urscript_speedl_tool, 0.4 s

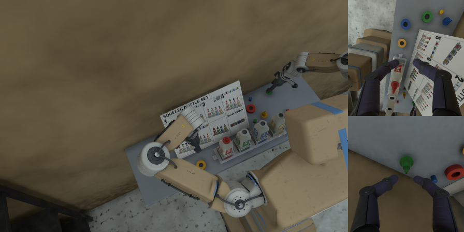R 351 1432 855, -28 94 20, -59 0 -81, 30, tips 0 -24 146, 0 23 147. L -74 1226 453, 0 100 0, -62 0 78, 27, tips 0 22 146, 0 -21 147. Base. Camera 2286, -11 89 44, 99 13 0

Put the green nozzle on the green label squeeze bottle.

speedl(in_tool([0.021, 0.002, 0.047, 0.00, 0.00, 0.00]), a=5) # right
rq_move(193) # right
set_thumb([0.000, 0.000, 0.000]) # right
set_index([0.000, 0.000, 0.000]) # right
speedl(in_tool([0.000, 0.000, 0.000, 0.00, 0.00, 0.00]), a=5) # left
rq_move(201) # left
set_thumb([0.000, 0.000, 0.000]) # left
set_index([0.000, 0.000, 0.000]) # left
set_base([0.000, 0.000, 0.000])
